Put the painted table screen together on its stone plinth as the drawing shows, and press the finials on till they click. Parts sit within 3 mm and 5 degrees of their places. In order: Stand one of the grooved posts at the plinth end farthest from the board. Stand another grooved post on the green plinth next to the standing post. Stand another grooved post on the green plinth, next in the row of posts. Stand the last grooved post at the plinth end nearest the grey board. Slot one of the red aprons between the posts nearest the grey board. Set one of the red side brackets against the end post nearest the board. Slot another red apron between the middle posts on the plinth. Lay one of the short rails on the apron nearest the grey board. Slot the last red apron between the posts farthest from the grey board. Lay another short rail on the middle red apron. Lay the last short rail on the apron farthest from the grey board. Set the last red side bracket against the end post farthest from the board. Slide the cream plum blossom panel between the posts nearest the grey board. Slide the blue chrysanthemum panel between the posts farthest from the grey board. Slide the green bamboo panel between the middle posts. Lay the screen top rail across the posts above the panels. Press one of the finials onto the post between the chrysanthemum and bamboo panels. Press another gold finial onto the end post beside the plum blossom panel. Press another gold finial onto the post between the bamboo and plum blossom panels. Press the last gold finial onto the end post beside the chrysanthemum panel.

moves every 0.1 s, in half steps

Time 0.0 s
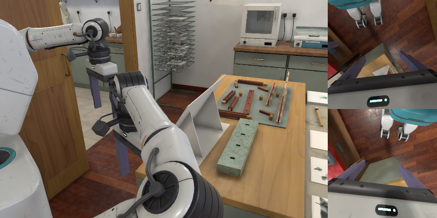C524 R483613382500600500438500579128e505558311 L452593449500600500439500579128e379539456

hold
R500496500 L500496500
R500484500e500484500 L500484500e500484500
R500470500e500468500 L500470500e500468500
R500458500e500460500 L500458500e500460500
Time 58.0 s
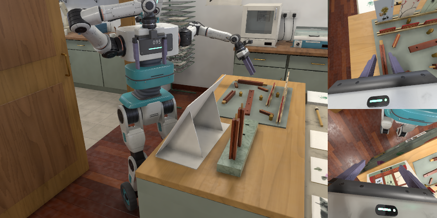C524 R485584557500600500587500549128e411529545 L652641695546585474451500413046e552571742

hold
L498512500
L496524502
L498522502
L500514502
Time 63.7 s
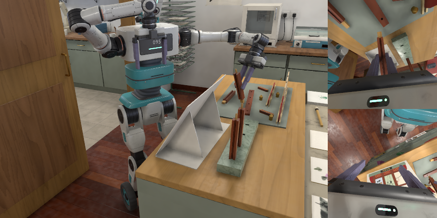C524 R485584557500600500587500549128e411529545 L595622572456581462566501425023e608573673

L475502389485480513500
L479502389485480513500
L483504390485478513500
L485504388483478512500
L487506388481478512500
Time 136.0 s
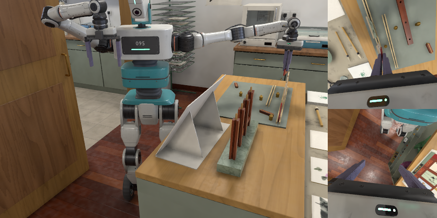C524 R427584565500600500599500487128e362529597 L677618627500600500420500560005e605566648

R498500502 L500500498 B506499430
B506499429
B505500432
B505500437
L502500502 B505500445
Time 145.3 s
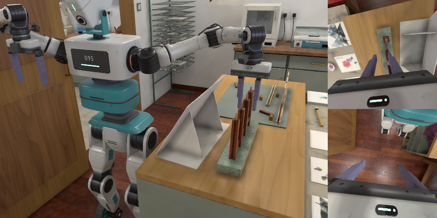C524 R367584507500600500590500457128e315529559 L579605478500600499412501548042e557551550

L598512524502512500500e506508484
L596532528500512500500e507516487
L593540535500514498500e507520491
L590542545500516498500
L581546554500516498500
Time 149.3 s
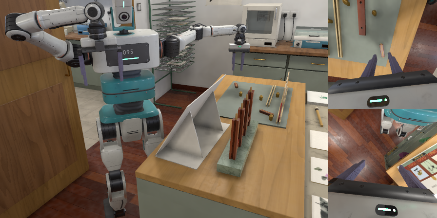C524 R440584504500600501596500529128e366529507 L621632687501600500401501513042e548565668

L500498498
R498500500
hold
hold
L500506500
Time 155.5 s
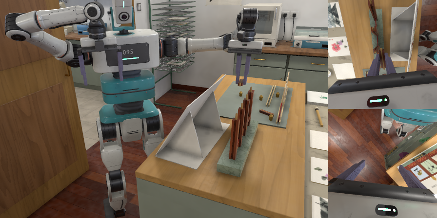C524 R439584504500600500596500529128e365529508 L580594515495599491408499538019e585566589

L494486401494512501500e481458434
L499498409492512501500e480466444
L502518442494508499500
L502532476
L502530496
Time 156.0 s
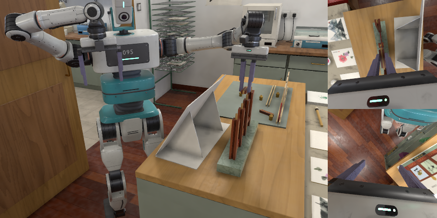C524 R439584504500600500596500529128e365529508 L579597499494599488410500544019e581560576

L502518500
L500508500
L498504500
hold
hold
hold
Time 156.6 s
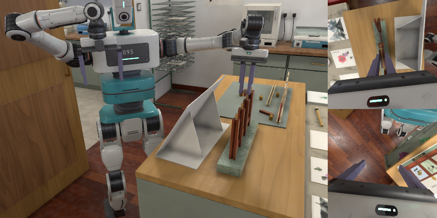C524 R439584504500600500596500529128e365529508 L579599499494599488410500544019e581561577

L500518498
L500536498
L500540498
L500534498
L502524500
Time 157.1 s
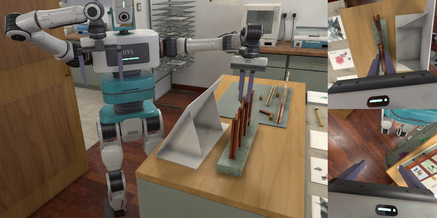C524 R439584504500600500596500529128e365529508 L579608499494599488410500544019e582565578

L502516502
L502512502
L502512504
L502518504
L502522502
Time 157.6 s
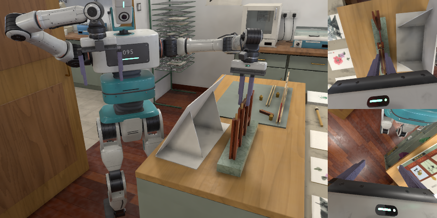C524 R439584504500600500596500529128e365529508 L580612500494599488410500544019e583566580

L500516500
hold
hold
hold
L500526498509500495500
L500554498519500492500
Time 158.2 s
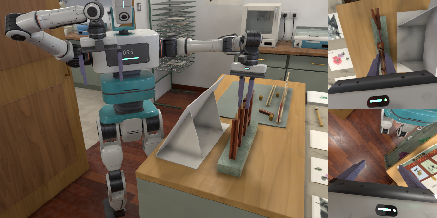C524 R439584504500600500596500529128e365529508 L580615500495599490410500544019e583567579

L498570498517500492500
L498572498509500493500
L500572500504500496500
L500572500
L500568498
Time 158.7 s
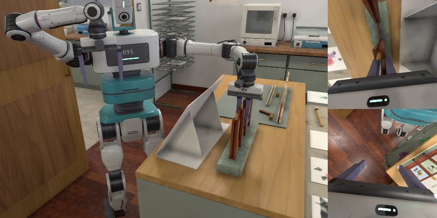C524 R439584504500600500596500529128e365529508 L580635499500600500410500544019e581573574

L500558498498500500517
L500536500
L500516500
L500506500
hold
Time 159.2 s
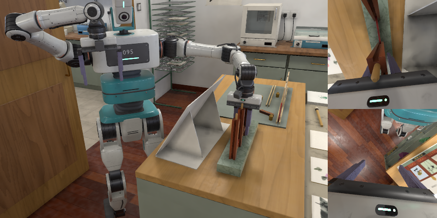C524 R439584504500600500596500529128e365529508 L580644499500600499410500544036e581576575

hold
hold
L500498500
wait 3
L500462500e500482496
L500422500500500500506e502466500
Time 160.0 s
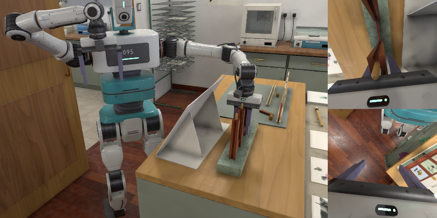C524 R439584504500600500596500529128e365529508 L580641499500600499410500544036e581575575

L500400502
L502396502502498500500
L506392503
L509394509500496500500
L517396516500492500500
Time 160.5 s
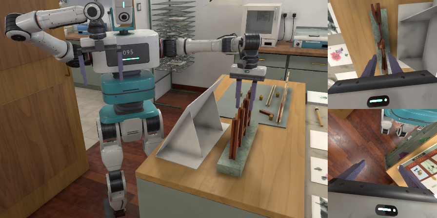C524 R439584504500600500596500529128e365529508 L581612500500600499410500543042e581565573

L528404525502486500500e495450506
L548432541502478500500e503454530
L566462559500472500500e512470545
L575492570500468500500
L575512572500464500500
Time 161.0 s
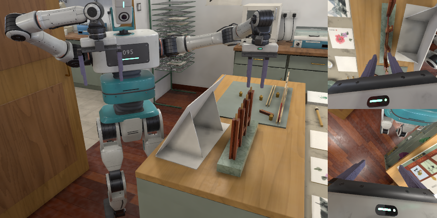C524 R439584504500600500596500529128e365529508 L595597513500600499402500522042e582556582

L573524574502464500500
L571528577502464500500
L566532579500464498500
L562536581500466498500
L558540580500468500500
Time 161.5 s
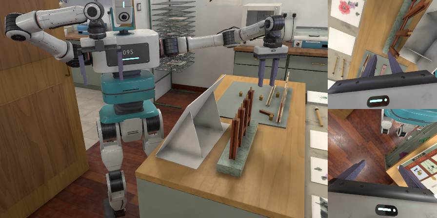C524 R439584504500600500596500529128e365529508 L614605535500600499401500487042e586563600

L558542582502468500500
L554544582502466500500
L552548582500466500500
L548550581500470500500
L546552583500470498500
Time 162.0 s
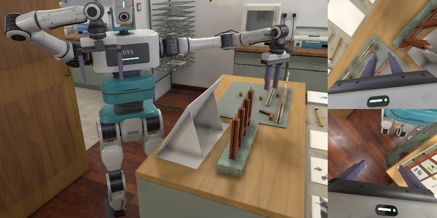C524 R439584504500600500596500529128e365529508 L629618557499600500410499457042e585569615

L542558579500470498500
L537568572502474500500
L527582553502480500500
L517592532500488498500
L508582517500494498500
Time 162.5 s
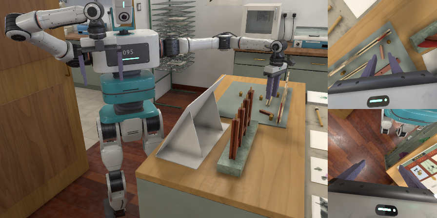C524 R439584504500600500596500529128e365529508 L638638574500600500421500439042e583572625

L503562506
L500540500
L500522500
L500510500
L500506500
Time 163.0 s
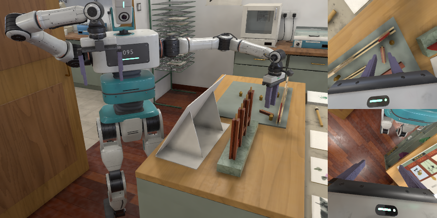C524 R439584504500600500596500529128e365529508 L638649575500600501422500438042e583572625

hold
hold
hold
L498520498498502500500
L496542498498504500500
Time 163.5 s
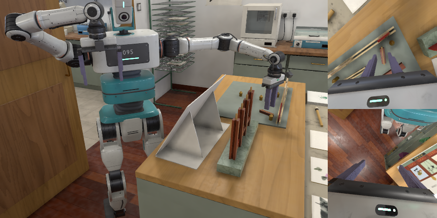C524 R439584504500600500596500529128e365529508 L638652575500600500421500439042e583572625

L496548498
L498542500500500500460
L500528500500500500460
L502512500500500500460
L500504500
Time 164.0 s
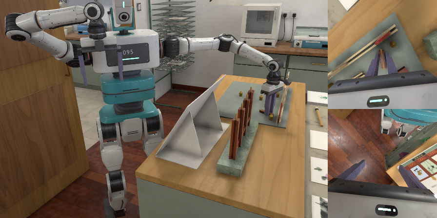C524 R439584504500600500596500529128e365529508 L638660575500600500421500439019e583573623

L498500500500500500475
hold
hold
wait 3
L498462496500502500500
L495426487498504500500
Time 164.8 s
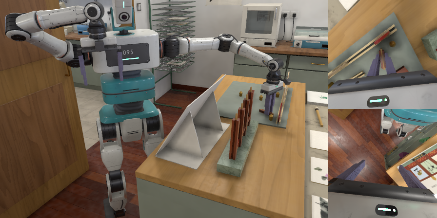C524 R439584504500600500596500529128e365529508 L637657574500600500420500440019e583572624

L486418462498510500500
L474426437500518500500
L468434420500524498500
L464438416498524498500
L460440416496524500500
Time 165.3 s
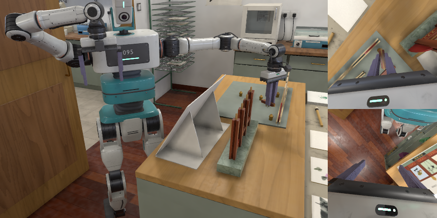C524 R439584504500600500596500529128e365529508 L630637557501600498411500454019e584571619

L458442415498524500500e507486452
Re498496500 L456444415498524500500e507480448
L454444417496526500500
L452446419496526500500
L450448419498526500500
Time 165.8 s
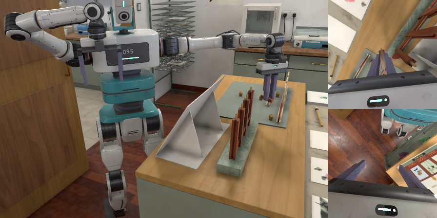C524 R439584504500600500596500529128e365529508 L618621534501600495403500477019e586567605

L448448416498526500500
L446450418496526500500
L442452420496526500500e490470443
L440454420496526500500e486468438
L438454421496526500500e485478434
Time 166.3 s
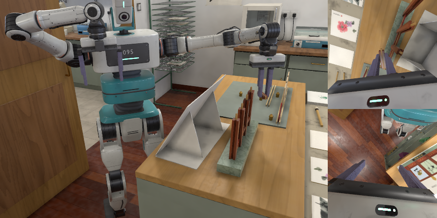C524 R439584504500600500596500529128e365529508 L602607512500600492400500502019e584560587

L435458423496526502500e481478434
L433462423496526502500
L431462423496526500500
L427462424496526500500
L425468428496526502500
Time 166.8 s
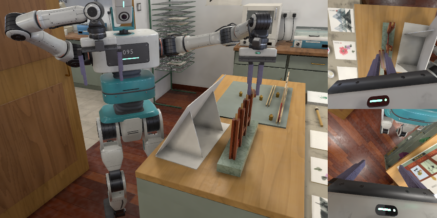C524 R439584504500600500596500529128e365529508 L583596490497599489404500527019e576553568

L426478432496526502500
L432492437496524500500
L454514457498516500500
L480530482500508502500
L496528496
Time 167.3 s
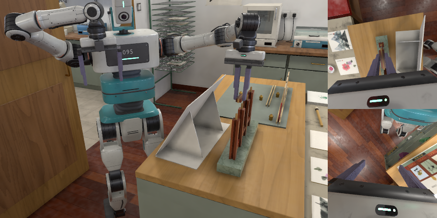C524 R439584504500600500596500529128e365529508 L569597477494599489410500544019e569553556

L500516500498500500500
L500508500
hold
hold
hold
L500500500
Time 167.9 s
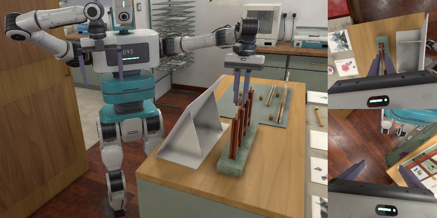C524 R439584504500600500596500529128e365529508 L569599477494599488410500544019e570554557

hold
hold
L498518498
L498534496
L500540498
L500534498
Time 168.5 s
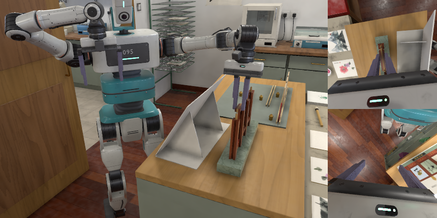C524 R439584504500600500596500529128e365529508 L568606476494599488410500544019e571557557

L500524500
L500518502
L502514504
L504512504
L502516502
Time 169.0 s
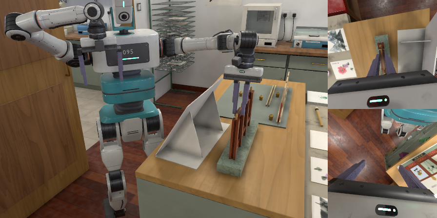C524 R439584504500600500596500529128e365529508 L569610477494599488410500544019e572559559

L500522502
L500516500
hold
hold
hold
hold
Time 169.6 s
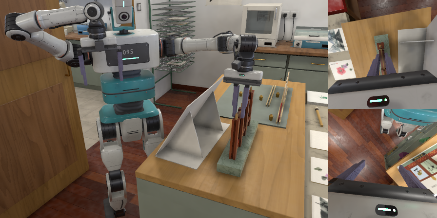C524 R439584504500600500596500529128e365529508 L569613477494599488410500544019e573560559

L500526500511500495500
L498554498519500492500
L498570496519500492500
L500572498511500495500
L500574500504500498500
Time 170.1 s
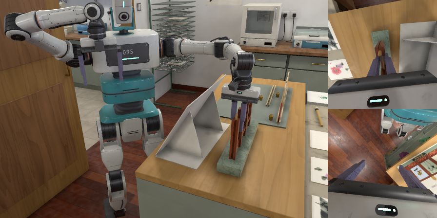C524 R439584504500600500596500529128e365529508 L568629476499600500410499544019e568565551

L500574500
L500568500
L500558500498500500517
L500536500
L500516500
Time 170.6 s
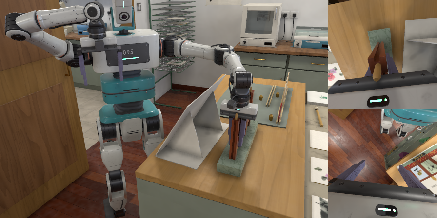C524 R439584504500600500596500529128e365529508 L568644476499600500410499544035e568572551

hold
hold
L500500500
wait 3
Re500500500 L500464500e498476498
L500424500500500500492
L500402500
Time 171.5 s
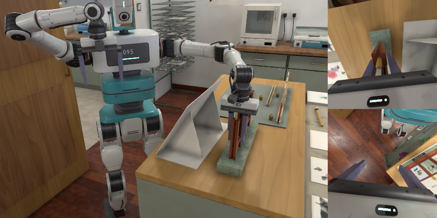C524 R439584504500600500596500529128e365529508 L569639476499600500410500544036e568568552

L502398502
L506396505502500500500
L511396507502500498500
L525400513502500498500
L540412522
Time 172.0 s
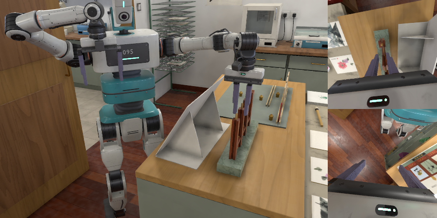C524 R439584504500600500596500529128e365529508 L572608478500600500410500544028e565555551

L563446534504500498500
L582482544
L588510549504500498500
L587528553504500496500
L583534559504500496500
